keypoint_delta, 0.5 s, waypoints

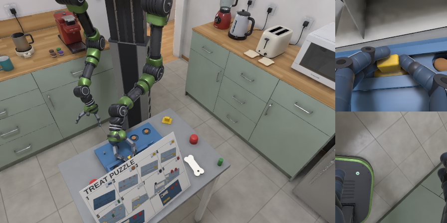R -488 1105 964, -27 92 -28, -95 -29 -6, 126, tips 0 -75 146, 12 74 147, -12 74 147. L -149 914 583, 55 56 -61, -82 26 -51, 17, tips 0 18 145, 12 -10 144, -12 -23 146. Base. Camera 1826, 3 71 70, 100 -4 0

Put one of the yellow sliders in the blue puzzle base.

R500500500t500500500i500500500m500500500 L438500452513498508488505492t500494498i500501499m500513495 B500500500
